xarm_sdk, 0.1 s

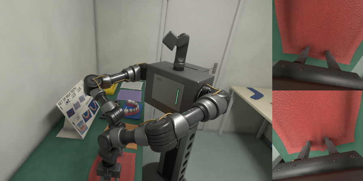R 418 -86 815, 0 0 -100, 71 -70 0, 48. L 552 45 815, 0 0 -100, -71 71 0, 54. Base. Camera 831 509 1588, -61 -67 -43, -76 65 6
right.set_servo_cartesian([417.5, -86.4, 815.4, 179.9, -0.3, 45.3])
right.set_gripper_position(375)
left.set_servo_cartesian([552.0, 44.9, 815.4, -179.7, 0.1, -135.1])
left.set_gripper_position(420)
base.move(0.0, 0.0, 0.0)

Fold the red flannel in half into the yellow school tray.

right.set_servo_cartesian([418.7, -87.2, 812.2, 179.8, -0.2, 45.3])
right.set_gripper_position(369)
left.set_servo_cartesian([552.1, 45.7, 811.2, -179.9, 0.0, -135.1])
left.set_gripper_position(371)
base.move(-0.1, 0.0, 0.0)
